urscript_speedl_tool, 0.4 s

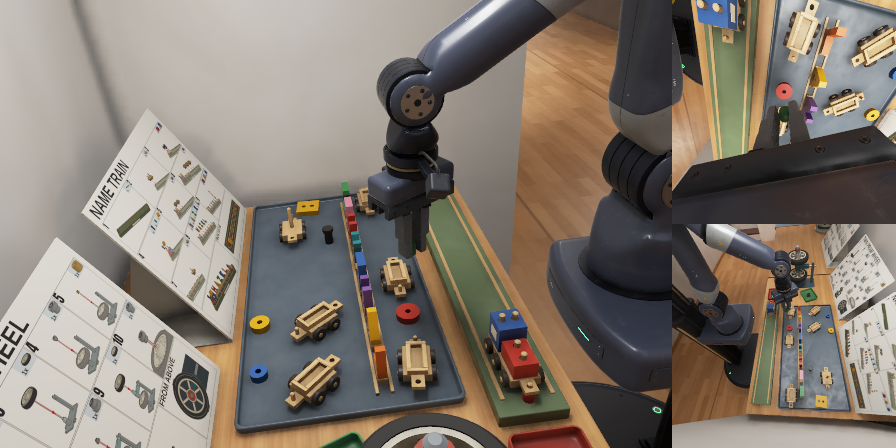R 62 443 648, -2 100 1, -84 -1 -54, 15. Base. Camera 601, -5 52 85, 99 10 0

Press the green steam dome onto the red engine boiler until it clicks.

speedl(in_tool([0.224, -0.053, 0.008, -0.01, 0.01, 0.62]), a=5)
rq_move(254)
set_base([0.000, 0.000, 0.000])
